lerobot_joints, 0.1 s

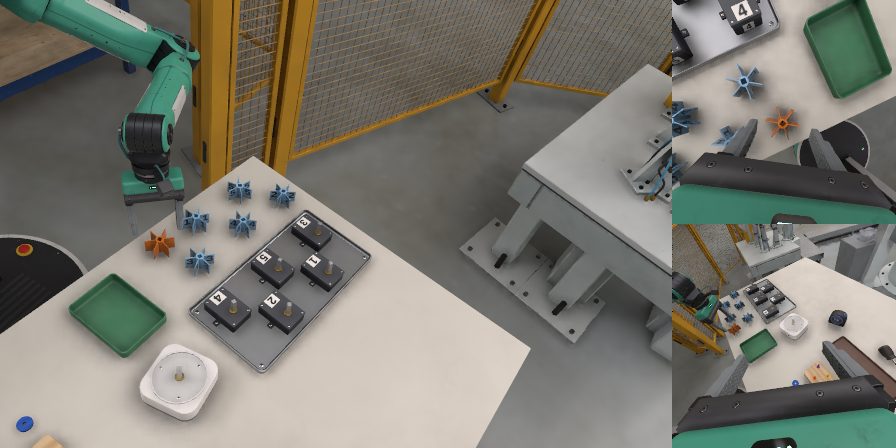R joints 36 45 -6 113 -95 85 -18, 594 -276 1155, 44 67 -59, 83 -56 -2, 110. L joints 46 40 -54 115 -123 91 17, 539 152 923, 19 -19 -96, -69 -73 1, 76. Torso joints 684. Camera 1060 -387 1851, -18 63 -76, 86 47 18
{"right_j1.pos": 36.1, "right_j2.pos": 44.7, "right_j3.pos": -6.2, "right_j4.pos": 112.7, "right_j5.pos": -95.3, "right_j6.pos": 84.9, "right_j7.pos": -18.4, "right_grip.pos": 100, "left_j1.pos": 45.9, "left_j2.pos": 39.9, "left_j3.pos": -54.3, "left_j4.pos": 115.3, "left_j5.pos": -122.7, "left_j6.pos": 91.4, "left_j7.pos": 16.7, "left_grip.pos": 69, "t1.pos": 684.3}

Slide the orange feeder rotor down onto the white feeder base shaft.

{"right_j1.pos": 36.2, "right_j2.pos": 44.7, "right_j3.pos": -6.2, "right_j4.pos": 112.7, "right_j5.pos": -95.3, "right_j6.pos": 84.9, "right_j7.pos": -18.4, "right_grip.pos": 100, "left_j1.pos": 45.4, "left_j2.pos": 40.1, "left_j3.pos": -54.5, "left_j4.pos": 115.3, "left_j5.pos": -123.4, "left_j6.pos": 90.9, "left_j7.pos": 17.1, "left_grip.pos": 69, "t1.pos": 684.3}
